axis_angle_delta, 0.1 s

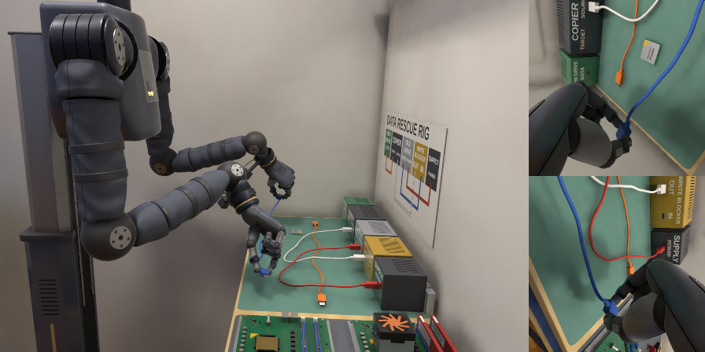R 386 -130 63, -8 -61 -78, 94 21 -27, 4, tips 15 33 124, 15 61 126, 7 44 64, -9 41 57, -21 41 52. L 458 349 101, -1 65 -76, -91 31 28, 5, tips 18 -34 123, 16 -61 125, 6 -46 62, -10 -43 56, -22 -42 51. Base. Camera 341 -974 466, 5 97 -22, 100 -4 2

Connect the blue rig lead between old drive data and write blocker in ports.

right position: 0.7 -0.1 1.8; rotation: 0.07 0.62 0.78 9.5; gripper: 0.0; thumb: 0.1 1.3 -0.4; index: 0.2 -1.5 -0.5; middle: 0.0 0.1 -0.1; ring: -0.1 0.0 0.0; little: 0.0 0.0 0.0
left position: 3.4 -1.2 1.4; rotation: -0.09 0.52 -0.85 8.5; gripper: 0.0; thumb: 0.0 -1.2 -0.4; index: 0.1 1.2 -0.4; middle: 0.0 0.0 0.0; ring: 0.0 0.0 0.0; little: 0.1 0.0 0.0
base: 0.0 0.0 0.0
